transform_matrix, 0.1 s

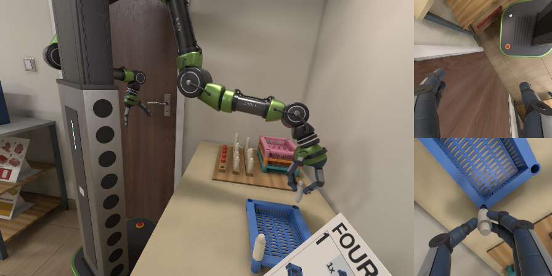R 235 -703 116, 0 0 -100, 2 100 0, 12, tips 0 -15 144, 12 15 146, -12 13 146. L 207 206 164, 29 -3 -96, -95 9 -29, 126, tips 0 75 145, 12 -74 147, -12 -74 147. Base. Camera -393 -795 437, 75 59 -31, 64 -76 8
right matrix: -1.000 0.024 0.000 0.235 0.024 1.000 0.002 -0.703 0.000 0.002 -1.000 0.116; gripper: 0.012; thumb: 0.000 -0.015 0.144; index: 0.012 0.015 0.146; middle: -0.012 0.013 0.146
left matrix: -0.098 -0.952 0.291 0.207 -0.995 0.093 -0.030 0.206 0.001 -0.292 -0.956 0.164; gripper: 0.126; thumb: 0.000 0.075 0.145; index: 0.012 -0.074 0.147; middle: -0.012 -0.074 0.147
base: 0.000 0.000 0.000

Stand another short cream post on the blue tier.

right matrix: -1.000 0.025 -0.003 0.233 0.025 1.000 -0.004 -0.706 0.003 -0.004 -1.000 0.108; gripper: 0.001; thumb: 0.000 0.003 0.136; index: 0.012 -0.001 0.140; middle: -0.012 -0.001 0.140
left matrix: -0.098 -0.952 0.291 0.207 -0.995 0.093 -0.030 0.206 0.002 -0.292 -0.956 0.164
